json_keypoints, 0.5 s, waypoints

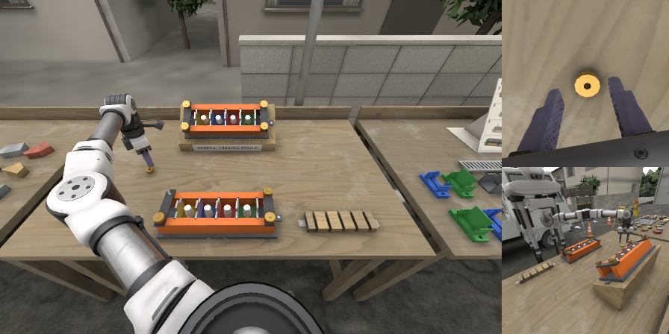R 800 393 60, -1 0 -100, -79 -61 1, 45. Base. Head 0 45. Camera 251 0 572, 71 0 -71, 0 -100 0
{"arm": {"points": [801.4, 392.5, 180.3, 825.8, 412.6, 60.1, 774.7, 372.7, 60.5]}, "base": [0.0, 0.0, 0.000], "head": [0.000, 0.786]}

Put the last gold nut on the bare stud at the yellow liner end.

{"arm": {"points": [795.1, 399.6, 134.5, 818.2, 421.2, 14.3, 769.2, 378.6, 14.7]}, "base": [0.0, 0.1, 0.000]}
